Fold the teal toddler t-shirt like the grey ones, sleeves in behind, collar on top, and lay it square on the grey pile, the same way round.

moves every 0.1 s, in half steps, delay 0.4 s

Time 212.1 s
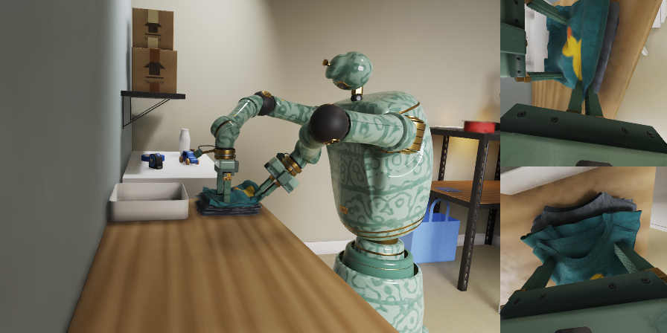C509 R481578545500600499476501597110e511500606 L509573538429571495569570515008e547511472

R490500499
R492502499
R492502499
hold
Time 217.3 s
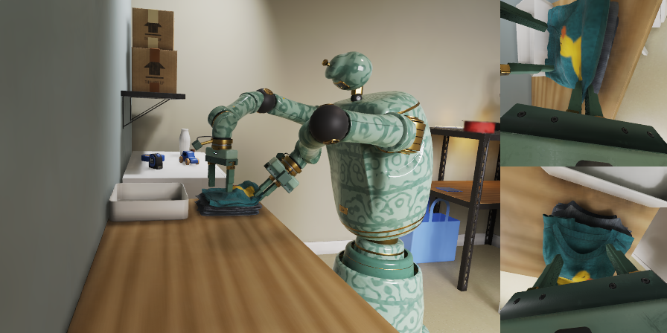C509 R478570544500600500428500569075e512497606 L509573538429571495569570515008e547511472

R501490498500464500500
R501490498500464500494
R501490498499464502500
R501490496499464502495
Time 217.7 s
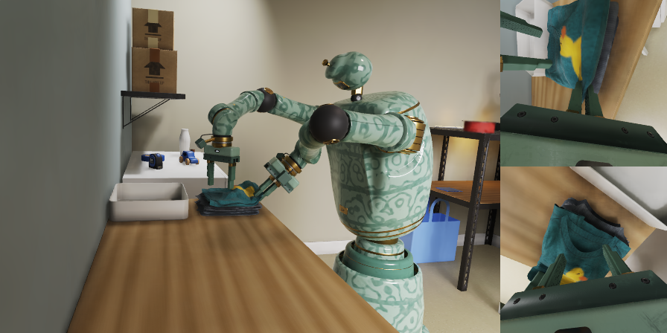C509 R478568544500600500412500548063e513496606 L509573538429571495569570515008e547511472

R501490496500464500500
R501490496500466500494
R501492496500468500500
R501492496500468500494
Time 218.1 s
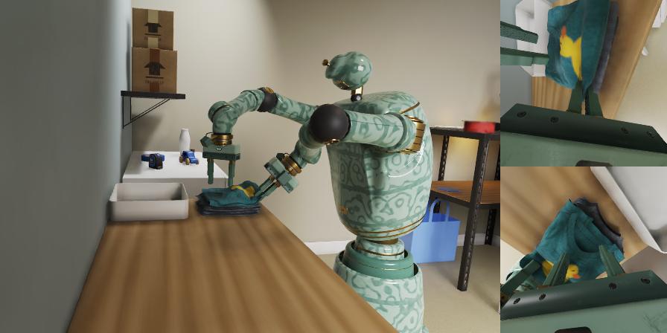C509 R478566543499600500403500524052e513496605 L509573538429571495569570515008e547511472

R501494496500468500500
R502494494500470500494
R502496494500472500500
R500496494500474500500
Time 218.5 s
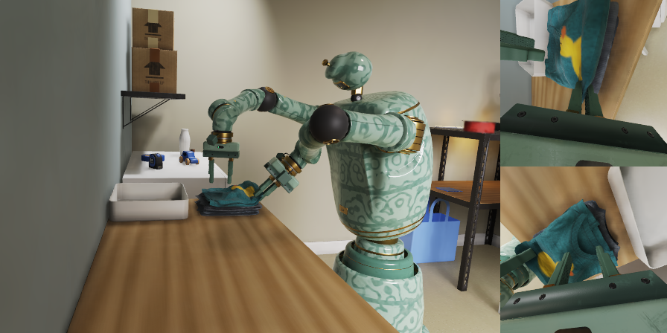C509 R478564542500600500400500499040e514495604 L509573538429571495569570515008e547511472

R501498498500482500500
R500498500
hold
hold
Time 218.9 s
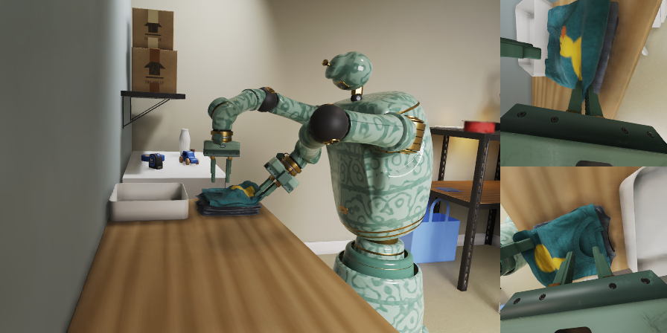C509 R478564541500600500402500479034e514496603 L509573538429571495569570515008e547511472

hold
hold
hold
hold
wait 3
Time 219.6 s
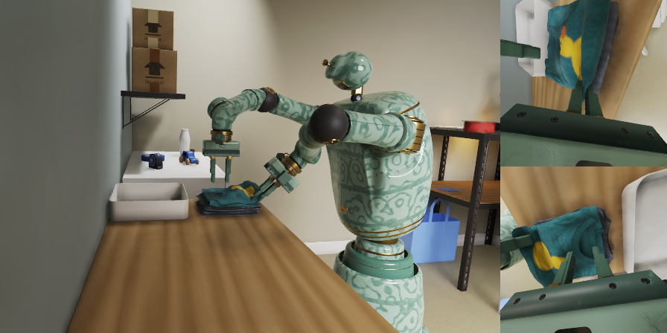C509 R478564541500600500403500475034e514496603 L509573538429571495569570515008e547511472

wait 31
L498494499501500498512
L496492499501500496526
L496490499502500488500
L500492500504500480510
L502494501506500475500
L506494500507500473506
L510494501507500473500
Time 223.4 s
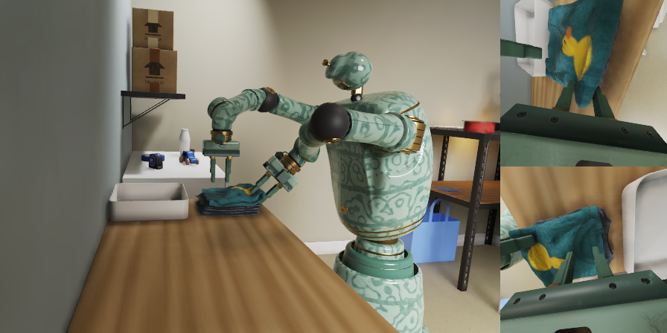C509 R478564541500600500403500475034e514496603 L508572538432574496572567516034e548509471

L513492504507500473500
L515488505507500473500
L515480505506500475500
L514470503505500478500
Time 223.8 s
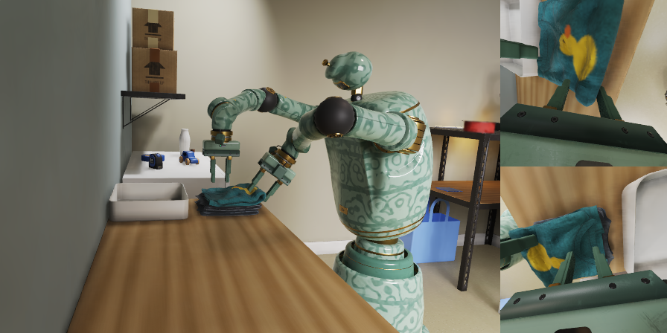C509 R478564541500600500403500475034e514496603 L509571538447585499583552518049e550505469

L513462504504500480500
L511458504504500482500
L509460503503500486500
L506474502501500492500
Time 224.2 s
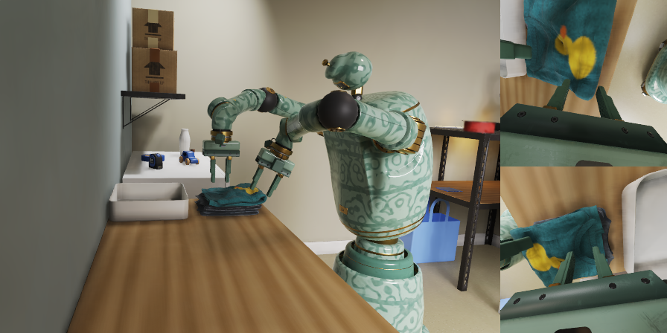C509 R478564541500600500403500475034e514496603 L512567539463593503591535520049e552501469

hold
hold
hold
hold
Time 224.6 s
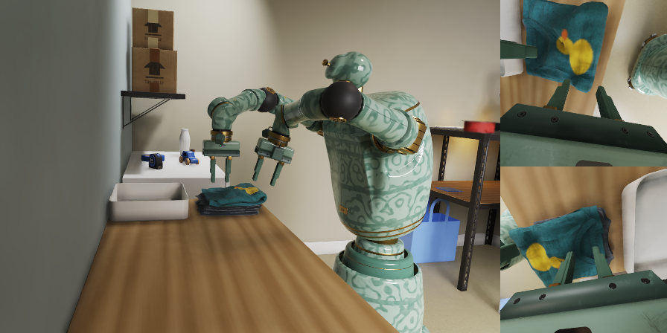C509 R478563541500600500403500475034e514496603 L513560539473596505594526521049e553496469

hold
R503498505500502500500 L501498504 B501500502
R504498514 L503498509500502500500 B503500505
R505498523500504500500 L504498518500504500500 B505500509
R506500532500506500500 L504500525500506500500 B507499513
R506498538500508500500e491478539 L507500530500508500500 B508499517
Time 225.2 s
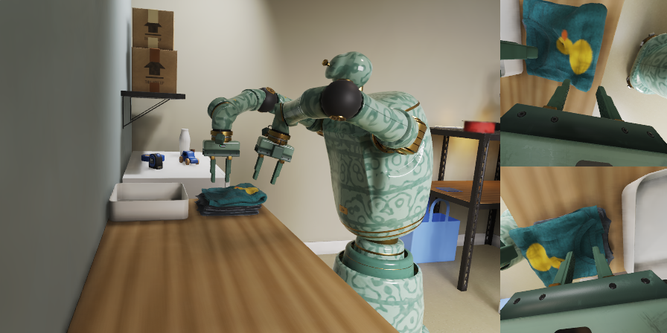C509 R478564541500600500403500476034e514496603 L513560539473596504594525521049e553496469

R506498544500508500500e492476544 L508498534500508500500 B509499519
R510498547500508500500 L509498537502508501500 B510500521
R511498550500508500500 L508498539502508501500 B511499522
R510500552500508500500 L510500539500510500500 B512499523
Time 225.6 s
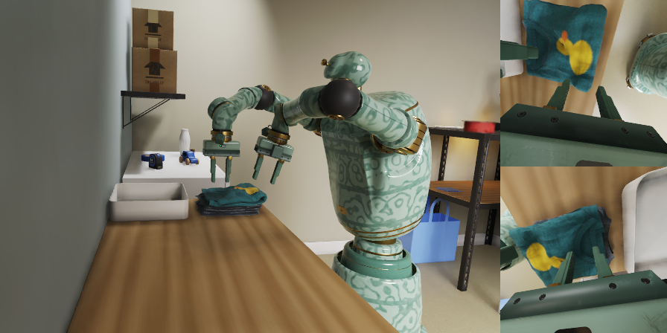C509 R478564542500600500403500476034e509493605 L513560539473596504595525520049e552496469

R508498551500508500500 L508498539500510500500 B511499522
R508498547500510500500 L509498537500508500500 B511500521
R510498541502508501500 L510498535500508500500 B510500519
R506498538502506501500 L507498530500506500500 B508499516
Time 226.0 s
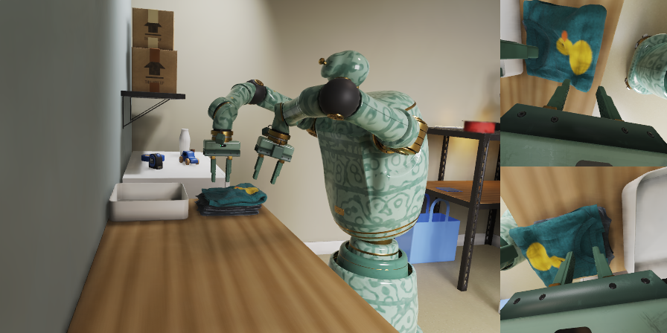C509 R478564541500600499403499476034e501488608 L513560539473596505595525521049e551495469

R504500531500506500500 L505500523500506500500 B506499513
R505496523 L504498518 B505499510
R506498513 L504498512 B504500506
R503500505
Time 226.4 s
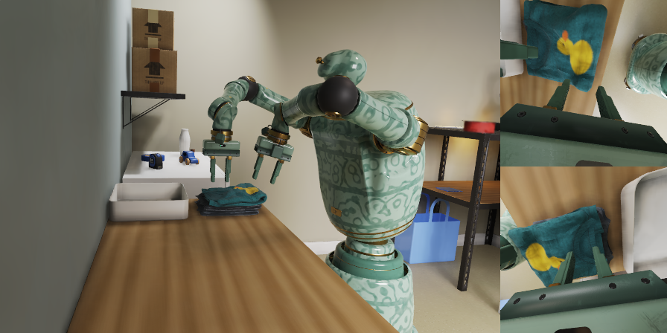C509 R478564541499600500403499476034e494486608 L513560539473596505595525521049e550494469

hold
hold
R502498501
hold
